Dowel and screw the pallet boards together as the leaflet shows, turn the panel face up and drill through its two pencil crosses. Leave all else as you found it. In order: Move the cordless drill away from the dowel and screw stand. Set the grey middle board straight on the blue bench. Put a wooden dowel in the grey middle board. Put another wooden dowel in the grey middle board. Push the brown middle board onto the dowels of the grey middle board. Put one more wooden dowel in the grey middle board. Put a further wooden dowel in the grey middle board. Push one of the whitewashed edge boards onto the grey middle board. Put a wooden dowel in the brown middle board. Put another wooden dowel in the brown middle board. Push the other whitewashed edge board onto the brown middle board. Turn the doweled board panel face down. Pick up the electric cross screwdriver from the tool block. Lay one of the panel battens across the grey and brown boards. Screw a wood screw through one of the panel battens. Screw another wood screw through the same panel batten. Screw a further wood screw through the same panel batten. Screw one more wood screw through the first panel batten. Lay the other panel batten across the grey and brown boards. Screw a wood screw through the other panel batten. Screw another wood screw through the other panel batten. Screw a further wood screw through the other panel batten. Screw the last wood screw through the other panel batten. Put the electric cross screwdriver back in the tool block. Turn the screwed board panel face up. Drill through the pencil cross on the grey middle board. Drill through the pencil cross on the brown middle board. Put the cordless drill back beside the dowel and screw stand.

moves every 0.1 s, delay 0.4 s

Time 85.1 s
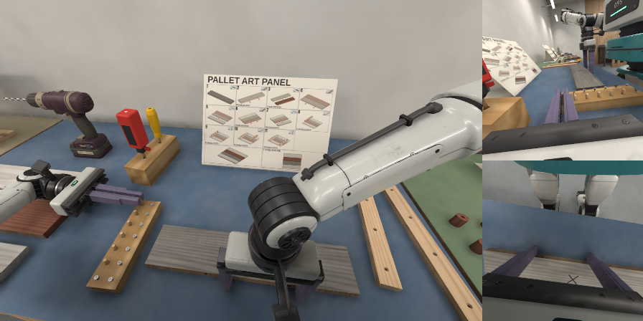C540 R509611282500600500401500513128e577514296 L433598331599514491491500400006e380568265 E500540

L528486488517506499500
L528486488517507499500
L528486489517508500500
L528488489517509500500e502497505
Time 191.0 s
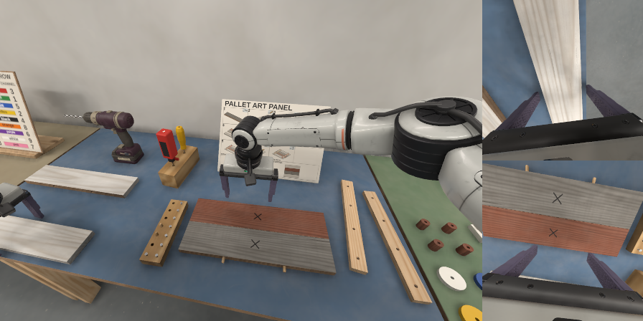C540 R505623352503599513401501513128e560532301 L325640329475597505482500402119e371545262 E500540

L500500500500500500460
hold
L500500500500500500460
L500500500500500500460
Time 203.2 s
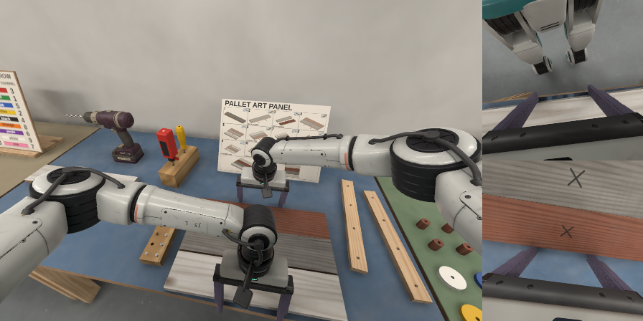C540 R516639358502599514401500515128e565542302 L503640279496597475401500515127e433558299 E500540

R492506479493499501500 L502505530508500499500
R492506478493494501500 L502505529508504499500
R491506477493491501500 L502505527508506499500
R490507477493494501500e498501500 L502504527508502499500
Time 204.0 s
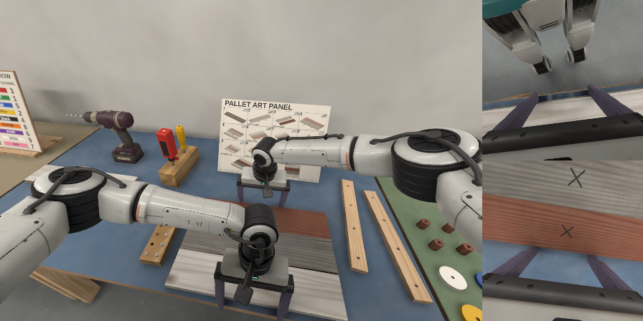C540 R516639358502599515401500515128e565543301 L503640280496597475401500517128e433558299 E500540

R490506477492498502500 L501503526507499499500
R490507477492493501500 L501503526507504499500
R490506477493491501500 L501503526507507499500
R490507476493494501500 L501503526508503499500
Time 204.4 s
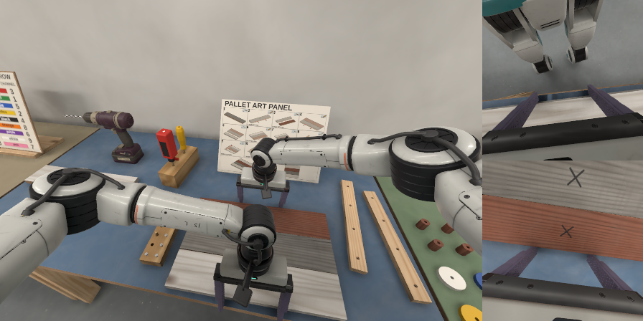C540 R516640358503599515401500516128e564542301 L503641280497597475401501515127e432558299 E500540

R490507476493498502500 L502503527508499498500
R490507476492499502500 L502503527507498498500
hold
hold
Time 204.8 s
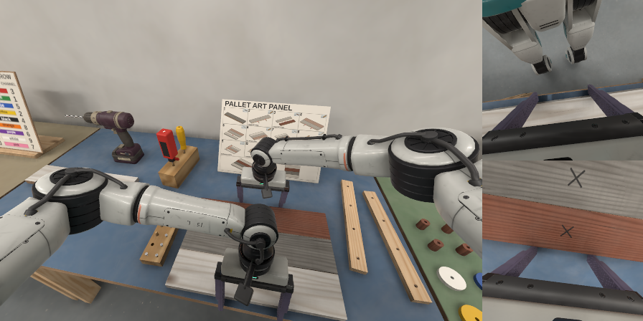C540 R516640358503599515401501516128e564542301 L503641280496597475401500516127e433558299 E500540

R491506481494499501500 L501502522506498498500
R492505485495499501500 L500501517505498499500
R492505490496499501500 L499500512504498499500
R493504494497499501500 L499499507503498499500
R495503499498499501500 L499499502501498499500
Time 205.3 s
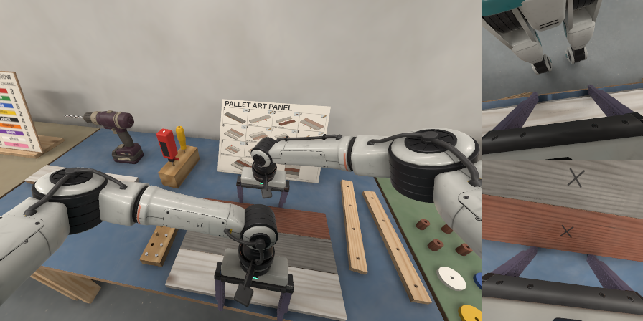C540 R516640358503599514401500516128e564543301 L503641280496597475401500516127e433558299 E500540

R496500502499499500500 L498496498500498500500
R498489503500499500500 L498486497
R500478502e503485501 L498477498500499499460
R501478500 L493475500498496497460
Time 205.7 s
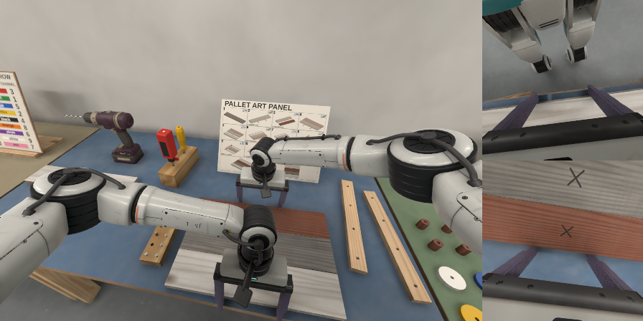C540 R516640358503599515401500516128e564543301 L503641280496597476401500516128e432558299 E500540

R500486499 L485478500496493496460
R499493499 L478481501494490495500
R500498497 L473484501492488493460
R499497487499500500500 L471486501492487492460
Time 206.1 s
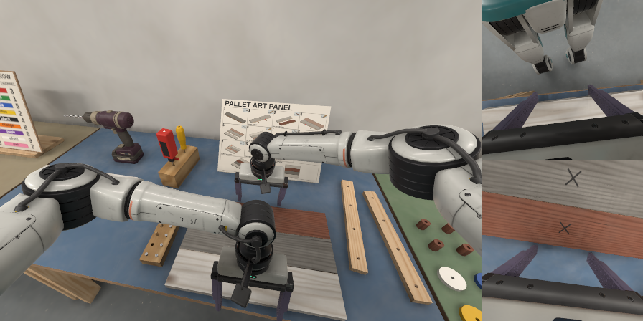C540 R515635359502599515401500515128e564540301 L502635279497597476401501514128e430555299 E500540

R497494475498499500500 L470488501492487493460
R496491463497499500500e513483498 L469492501491488493460
R495489454497499500500 L469494501491488493460
R493487449496499500500 L472494501492487492500
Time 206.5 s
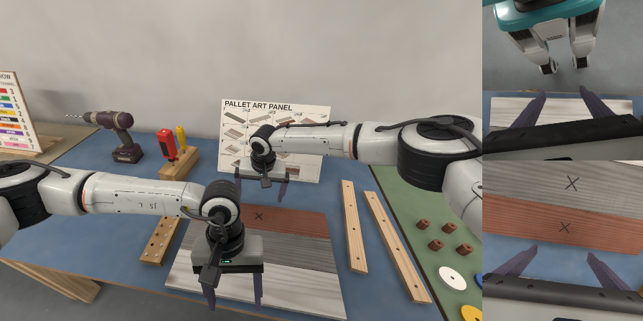C540 R515631358502599514401500515128e565537301 L493626280510594469400510499088e412553296 E500540

R492487448495498501500 L474493499492487492500e464494467
R491489448492497501500 L476491499492488493500e469494468
R489490447490497501500 L479490499493489493500e475496470
R490492446490497500500 L488494499495493496500
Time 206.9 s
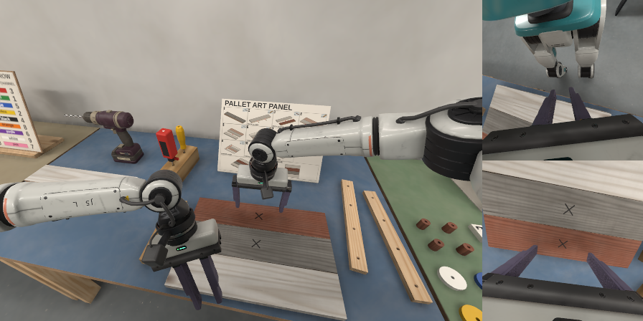C540 R513627343502599511401500513128e571530300 L480621281527588461405520478023e390553283 E500540

R492494450491496499500
R496497469494497499500e494498501 L500500500500500500500
R499500490497499499500
hold
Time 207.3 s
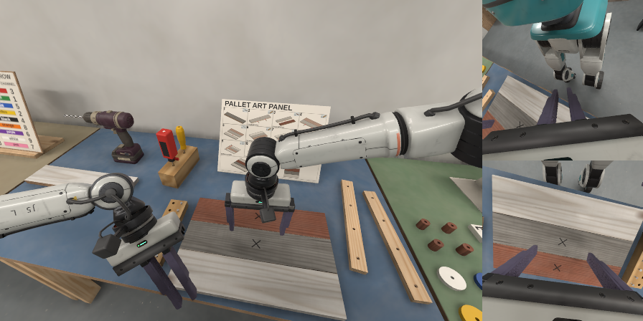C540 R509623323500600504400500510128e575526299 L470618280543580458412526460022e376552269 E500540

hold
hold
hold
B500500495
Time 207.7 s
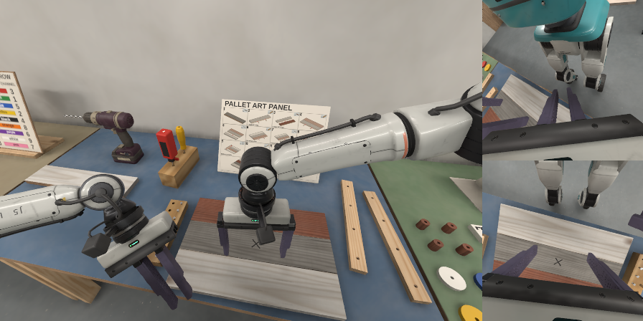C540 R507620306502600494400502506128e574524299 L468617280547578458415528455022e375551267 E500540

B499500482
B497500465
R501500500 L501500500 B495500450
B494500441
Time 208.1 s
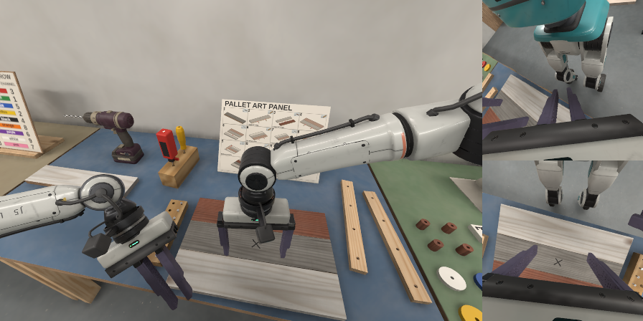C540 R507621306502600493400502506128e574525299 L468617280547578458415528455022e375551267 E500540

L501500500 B494500440
B495501446
R500500500 B497501458
B498500474
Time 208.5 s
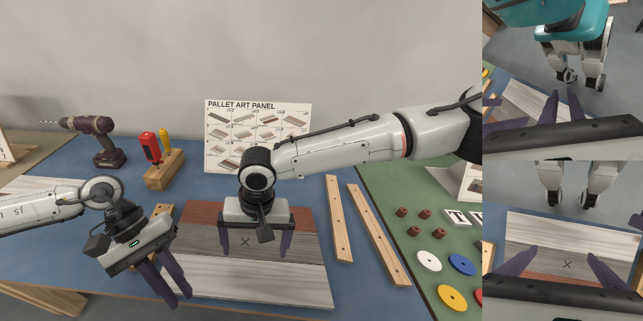C540 R507621306502600493400502506128e574525299 L468617280547578458415528455022e375551267 E500540

B502500491
R499500500 L499500500 B514500500
B530500501
B542500499
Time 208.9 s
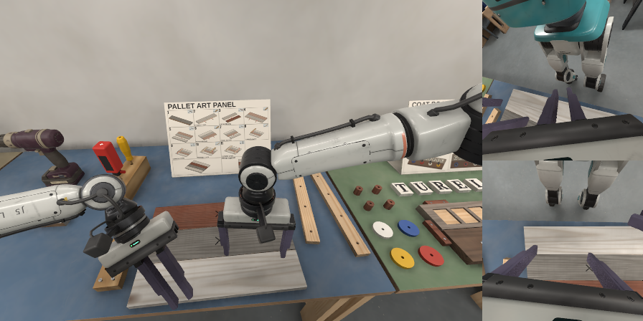C540 R507621306502600493400502506128e575525298 L468617280547578458415527455022e376551269 E500540

B547500498
B543500498
B531500499
B515500500
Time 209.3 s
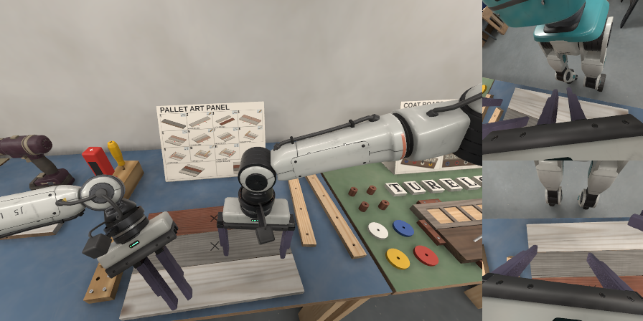C540 R507620306502600493400502506128e574525300 L468617281547578459415528455022e375551268 E500540

hold
hold
hold
hold
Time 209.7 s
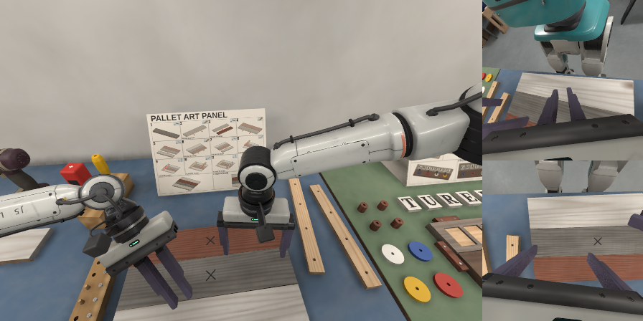C540 R507621306502600492400502506128e574525298 L468617280547578458415527455022e375551266 E500540

hold
hold
L498496496496495497500
L497492494491489493500
